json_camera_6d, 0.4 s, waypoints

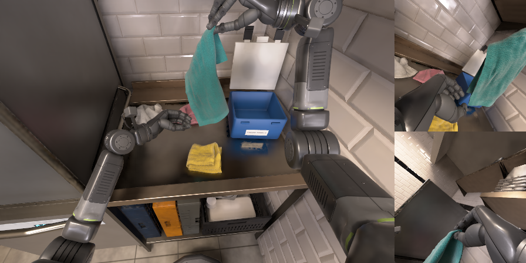R 40 -251 407, -81 30 50, -57 -63 -53, 0, tips 15 40 125, 22 53 126, 3 51 126, -12 47 121, -27 49 109. L -32 -29 589, 96 14 22, 5 72 -69, 16, tips 16 -33 122, 21 -63 124, 4 -65 125, -12 -67 122, -28 -69 110. Base. Head -6 46. Camera 1476, 0 -70 -72
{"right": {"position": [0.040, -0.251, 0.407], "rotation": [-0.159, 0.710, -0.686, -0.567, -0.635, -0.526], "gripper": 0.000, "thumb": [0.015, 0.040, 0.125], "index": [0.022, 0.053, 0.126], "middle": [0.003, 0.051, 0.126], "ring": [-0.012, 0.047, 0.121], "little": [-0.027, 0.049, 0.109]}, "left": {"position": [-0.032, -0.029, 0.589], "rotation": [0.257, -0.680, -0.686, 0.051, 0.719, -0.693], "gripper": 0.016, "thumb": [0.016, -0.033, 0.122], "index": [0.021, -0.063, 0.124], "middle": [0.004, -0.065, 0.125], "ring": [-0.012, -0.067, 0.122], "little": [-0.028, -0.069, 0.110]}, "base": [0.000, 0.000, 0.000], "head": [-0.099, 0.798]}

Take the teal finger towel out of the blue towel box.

{"right": {"position": [0.040, -0.251, 0.407], "rotation": [-0.159, 0.711, -0.685, -0.567, -0.634, -0.526], "gripper": 0.000, "thumb": [0.020, 0.079, 0.105], "index": [0.018, 0.027, 0.114], "middle": [0.005, 0.041, 0.120], "ring": [-0.012, 0.047, 0.121], "little": [-0.027, 0.050, 0.109]}, "left": {"position": [-0.008, -0.025, 0.593], "rotation": [0.256, -0.681, -0.686, 0.051, 0.719, -0.694], "gripper": 0.024, "thumb": [0.015, -0.027, 0.124], "index": [0.021, -0.066, 0.126], "middle": [0.004, -0.066, 0.125], "ring": [-0.012, -0.067, 0.122], "little": [-0.028, -0.068, 0.110]}, "base": [0.000, 0.000, 0.000], "head": [-0.097, 0.799]}
